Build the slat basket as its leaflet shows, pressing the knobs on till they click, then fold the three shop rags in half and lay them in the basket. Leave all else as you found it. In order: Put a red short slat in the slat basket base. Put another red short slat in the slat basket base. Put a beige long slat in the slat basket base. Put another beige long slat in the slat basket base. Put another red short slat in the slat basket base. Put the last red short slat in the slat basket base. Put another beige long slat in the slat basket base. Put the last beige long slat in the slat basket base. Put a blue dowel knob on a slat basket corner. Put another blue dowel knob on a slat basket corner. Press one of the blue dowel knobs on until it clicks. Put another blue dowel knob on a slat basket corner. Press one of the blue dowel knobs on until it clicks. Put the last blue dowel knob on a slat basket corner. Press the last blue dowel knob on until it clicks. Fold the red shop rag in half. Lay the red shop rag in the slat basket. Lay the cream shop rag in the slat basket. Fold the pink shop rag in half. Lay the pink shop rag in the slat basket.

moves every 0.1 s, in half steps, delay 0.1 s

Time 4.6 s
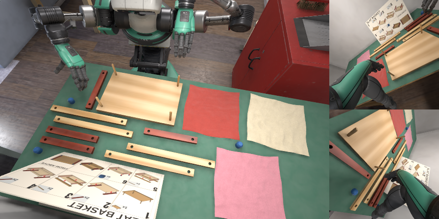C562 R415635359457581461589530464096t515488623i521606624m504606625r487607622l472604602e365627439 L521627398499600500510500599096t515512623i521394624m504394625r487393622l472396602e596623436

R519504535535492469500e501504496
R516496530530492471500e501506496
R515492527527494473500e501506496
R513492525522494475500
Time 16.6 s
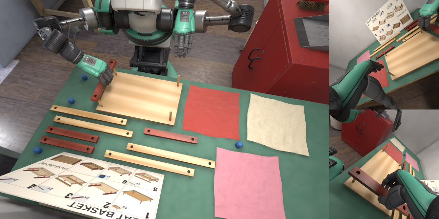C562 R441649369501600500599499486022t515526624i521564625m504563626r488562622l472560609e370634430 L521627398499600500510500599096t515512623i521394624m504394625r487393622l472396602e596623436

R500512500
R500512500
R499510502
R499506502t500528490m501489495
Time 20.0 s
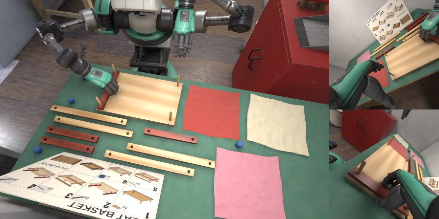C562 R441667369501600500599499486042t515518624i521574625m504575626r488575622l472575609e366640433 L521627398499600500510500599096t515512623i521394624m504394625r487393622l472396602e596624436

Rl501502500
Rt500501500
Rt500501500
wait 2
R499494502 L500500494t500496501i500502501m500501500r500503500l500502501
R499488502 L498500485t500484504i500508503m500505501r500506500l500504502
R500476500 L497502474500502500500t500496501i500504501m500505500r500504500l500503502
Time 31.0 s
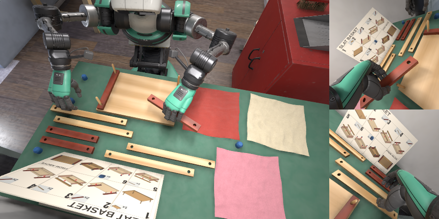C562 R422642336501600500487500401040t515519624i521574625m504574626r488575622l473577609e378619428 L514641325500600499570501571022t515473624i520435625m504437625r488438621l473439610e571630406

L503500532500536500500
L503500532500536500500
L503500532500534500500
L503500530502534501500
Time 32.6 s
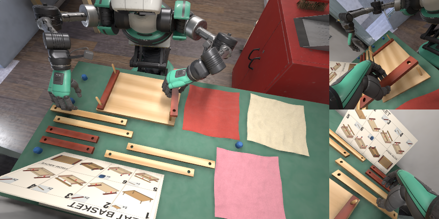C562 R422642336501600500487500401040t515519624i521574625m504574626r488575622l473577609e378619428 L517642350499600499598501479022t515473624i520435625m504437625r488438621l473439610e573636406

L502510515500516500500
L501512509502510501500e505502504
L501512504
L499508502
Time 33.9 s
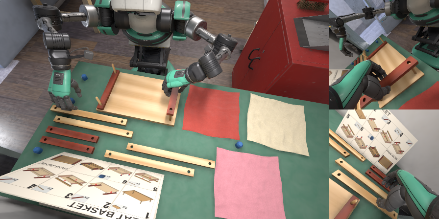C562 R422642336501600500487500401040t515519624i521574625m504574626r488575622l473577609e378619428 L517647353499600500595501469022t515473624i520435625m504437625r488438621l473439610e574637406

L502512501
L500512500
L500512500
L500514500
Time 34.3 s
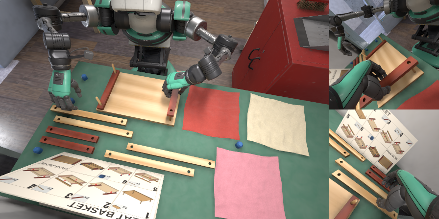C562 R422642336501600500487500401040t515519624i521574625m504574626r488575622l473577609e378619428 L518649353500600499595500469022t515473624i520435625m504437625r488438621l473439610e575638406

L501514502
L501514502
L500510500
L500508500
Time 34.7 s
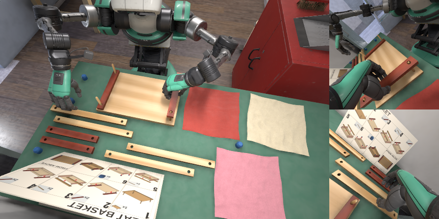C562 R422642336501600500487500401040t515519624i521574625m504574626r488575622l473577609e378619428 L518652353500600499595500469022t515473624i520435625m504437625r488438621l473439610e576640407

hold
hold
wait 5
L499500502
L499506502
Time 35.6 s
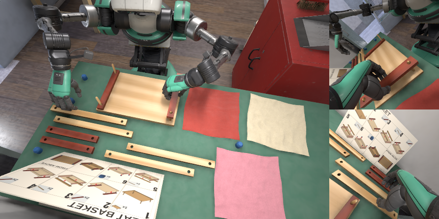C562 R422642336501600500487500401040t515519624i521574625m504574626r488575622l473577609e378619428 L518653353500600499595500469022t515473624i520435625m504437625r488438621l473439610e576641407

L501514502
L502522501
L500526500
L500528500
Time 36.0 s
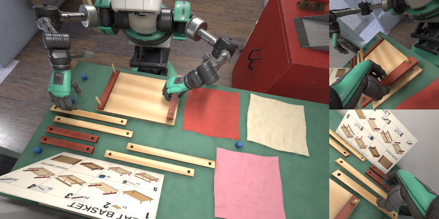C562 R422642336501600500487500401040t515519624i521574625m504574626r488575622l473577609e378619428 L518657353500600499595500469022t515473624i520435625m504437625r488438621l473439610e577642408

L500528500
L501528502
L499526502
L500524500e506504506
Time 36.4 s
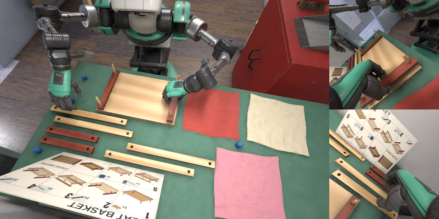C562 R422642336501600500487500401040t515519624i521574625m504574626r488575622l473577609e378619428 L518663353500600499595500469022t515473624i520435625m504437625r488438621l473439610e579645408

L500518500
L499510502
hold
hold
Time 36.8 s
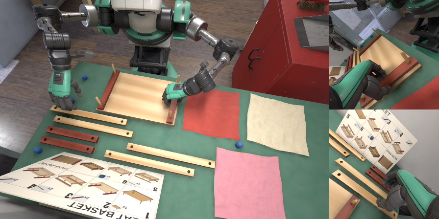C562 R422642336501600500487500401040t515519624i521574625m504574626r488575622l473577609e378619428 L518667353500600499595500469022t515473624i520435625m504437625r488438621l473439610e580646409

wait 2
Lt499486497i500508498m500504499r500502499
L500500500t499500500i500501500m500501500r500501500
Lt500501500i500499500m500499500r500499500l500499500
Lt500501500i500498500m500498500r500498500l500498500
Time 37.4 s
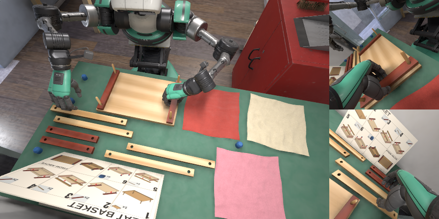C562 R422642336501600500487500401040t515519624i521574625m504574626r488575622l473577609e378619428 L518667353500600499595500469024t515475624i520435625m504436625r487438621l473439610e580646409

Lt500501500i500498500m500497500r500497500l500497500
Lt500502500i500497500m500497500r500497500l500496500
Lt500506500i500492500m500492500r500489500l500488500
Lt500505500i500494500l500487500
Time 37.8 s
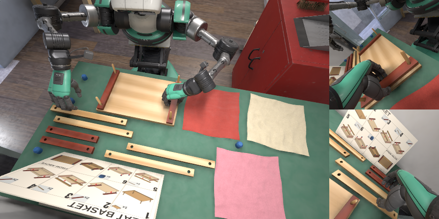C562 R422642336501600500487500401040t515519624i521574625m504574626r488575622l473577609e378619428 L518667353500600499595500469029t515477624i520432626m504433625r487435622l473436610e580646409

Lt500503500m500494500
Li501499500
hold
hold
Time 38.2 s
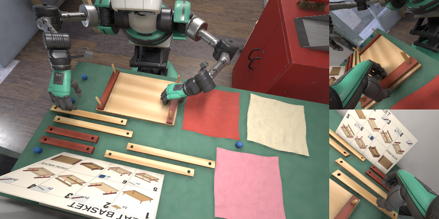C562 R422642336501600500487500401040t515519624i521574625m504574626r488575622l473577609e378619428 L518667353500600499595500469040t515481624i521426626m504426625r487425622l472423610e580646409

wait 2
L502494501
L502486501
L499476502
L499466502
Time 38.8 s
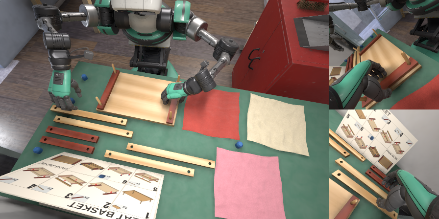C562 R422642336501600500487500401040t515519624i521574625m504574626r488575622l473577609e378619428 L518665353500600499595500469040t515481624i521426626m504425625r487425622l472423610e579645409

L500456500
L500448500
L498444499
L500442500
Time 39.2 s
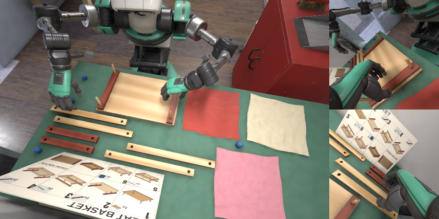C562 R422642336501600500487500401040t515519624i521574625m504574626r488575622l473577609e378619428 L518656353499600499595500469040t515481624i521426626m504425625r487425622l472423610e577642408

L501446498500498500500e487474496
L499450496500496500500e488470498
L499460489500490500500e487476496
L497470482500484500500t500499500m500501500
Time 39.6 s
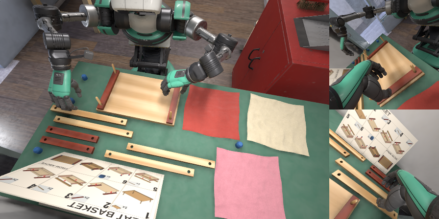C562 R422642336501600500487500401040t515519624i521574625m504574626r488575622l473577609e378619428 L518645352499600500596501471040t515481624i521426626m504425625r487425622l472423610e574637406

L497484474500476500500
L497494470500470500500
R500500500t500501500 L498500466500466500500
R500502500t500501500l500499500 L498500464498464499500
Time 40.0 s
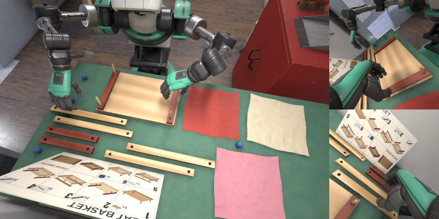C562 R422642336501600500487500401040t515519624i521574625m504574626r488575622l473577609e378619428 L517642346499600500599501489039t515480624i521426626m504426625r487425621l472423610e572634405

R499508502 L497500463498464499500
R499516502m500499500r500499500 L497500463499464502500r500501500l500501500
R499524502t500501500i500499500 L497502463499464502500
R501532502500502500500l500499500 L497502463498464499500
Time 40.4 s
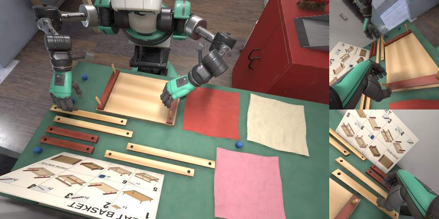C562 R422644336501600499487500401039t515519624i521574625m504574626r488574622l473576609e378619428 L517642338499600500599501515039t515480624i521426626m504426625r487426622l472424610e572634405

R501538504t500505499i500498500m500498499 L497502463498464499500e498490499
R499542504t499500500i500501500m500499500r500499500 L497500463500464500500e499488504
R499542504t499500500i500499500 L497500463500464500500
R501544502t500499500i500501500 L495502463500466500500i500501500
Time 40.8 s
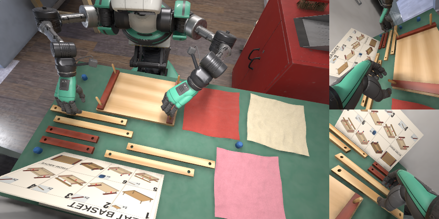C562 R422653337501600499486500401036t515522624i521573625m504572625r488574622l472575609e375622429 L516643331499600500592501540039t515480624i521426626m504426625r487426621l472424610e571632405

R501540502i500499500e492506506 L495500463498466499500
R501540502e493508504 L497500463498464499500
R499534502 L498500464498464499500
R501530502 L497502463498464499500
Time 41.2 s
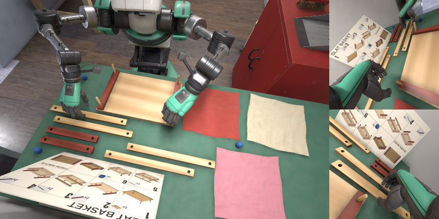C562 R422661337501600499486500401036t515521624i521573625m504572626r488573622l472575609e374625429 L515643323499600500579501562039t515480624i521427626m504426625r487426621l472424610e569631404

R499520502 L497502463500464500500
R499512502 L497502463500464500500t500499500m500501500
L497502463498464499500
R499502502500502500500 L497500463498464499500
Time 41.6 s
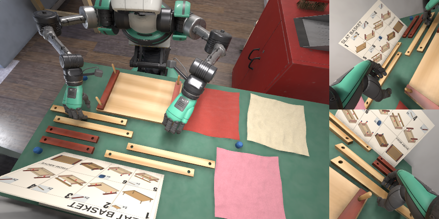C562 R422665337501600499486500401036t515521624i521573625m504572626r488573622l472575609e373627429 L515644315500600500560500580038t515480624i521427626m504427625r487426621l472424610e565629403

R500498500 L497500463500466500500
L496500465500466500500
L497502470498470499500
L497500476498476499500
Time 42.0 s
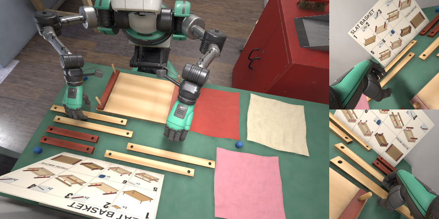C562 R422666337501600499486500401036t515521624i521573625m504572626r488573622l472575609e373627429 L514644307499600500538500592037t515479624i521427626m504427625r487426621l472424610e558627400

L499500483498484499500
L499500489500488500500
hold
hold
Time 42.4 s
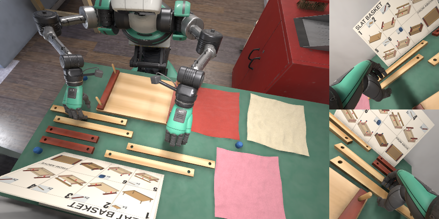C562 R422665337501600499486500401036t515521624i521573625m504572626r488573622l472575609e373627429 L514645304499600500527500596037t515479624i521427626m504427625r487426621l472424610e554626399

hold
R500502500 L500498500
R500506500
R500514500
R500518500
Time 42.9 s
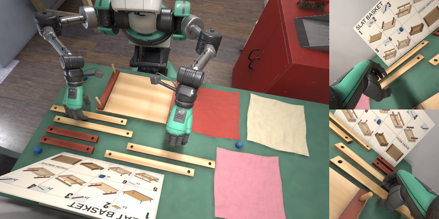C562 R422666337501600499486500401036t515521624i521573625m504572626r488573622l472575609e373627429 L514644304499600500527501596037t515479624i521427626m504427625r487426621l472424610e553626399

R498520501
R498518501
R499514502
R501510502
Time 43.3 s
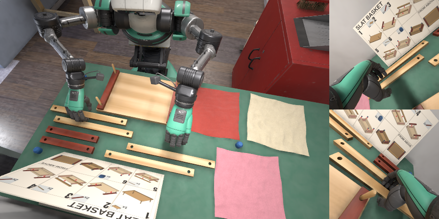C562 R422670337501600499486500401036t515521624i521573625m504572625r488573622l472575609e372629429 L514644304499600500527501596037t515479624i521427626m504427625r487426621l472424610e553626399

R501508502
R501508502
hold
Rm500502500
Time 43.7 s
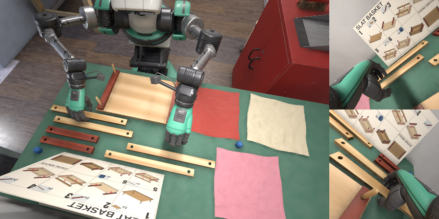C562 R422671337501600499485499401036t515521624i521573625m504572625r488573622l472575609e372629429 L514644304499600500527501596037t515479624i521427626m504427625r487426621l472424610e553626399

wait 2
Rt500504500i500496500m500496500r500494500l500495500
hold
Ri500496500r500494500l500495500
Rt500503500i500502500m500496500r500494500l500495500
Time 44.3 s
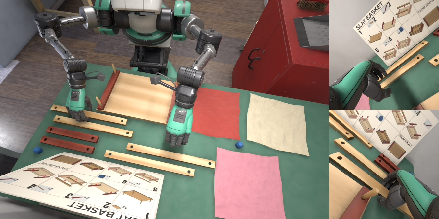C562 R422671337501600498485499401030t515525624i521570625m504569625r488568622l472571609e372629429 L514644304499600500527501596037t515479624i521427626m504427625r487426621l472424610e553626399

Rt500503500m500497500r500494500l500495500
Rm500497501r500494499l500495500
Rt500498500m500500501r500500499l500495500
R500506500502500499500t501512497i500493499m500499500l500501500
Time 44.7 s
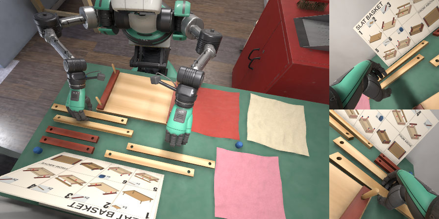C562 R422671337501600499486499401028t515525624i521572625m504565625r487564622l472565609e372629429 L514644304499600500527501596037t515479624i521427626m504427625r487426621l472424610e553626399

Rt502526492i499486497m500496498l500502500
Rt504534487i499482495m500493497r500495499
Rt503530488m501491496r500494498
Rt502530488i500483495m501489496r501494498l500498500
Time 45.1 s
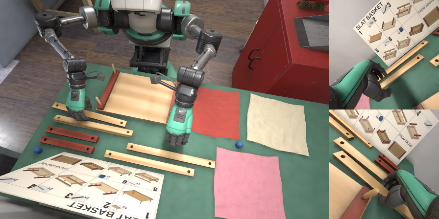C562 R422671337501600499486499401022t517530623i520568625m504566625r487564622l472566609e372630429 L514644304499600500527501596037t515479624i521427626m504427625r487426621l472424610e553626399

R498506501i500482495r501494498
Rr501495499
Rr500496499
hold
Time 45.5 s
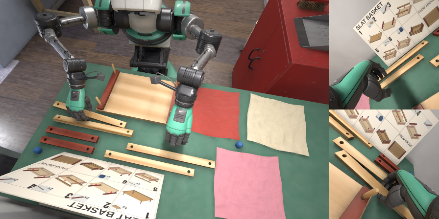C562 R422671337501600499486499401022t517530624i521567625m504565625r488563621l472564609e372630429 L514644304499600500527501596037t515479624i521427626m504427625r487426621l472424610e553626399

hold
Rt500531487r500495499
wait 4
Rt499516495i500492498m500495499r500498499
Rt500501500i500500501m500501500r500500501
Rt500499500i500501500r500501500l500501500
Rt500499500i500501500m500502500r500502500l500502500
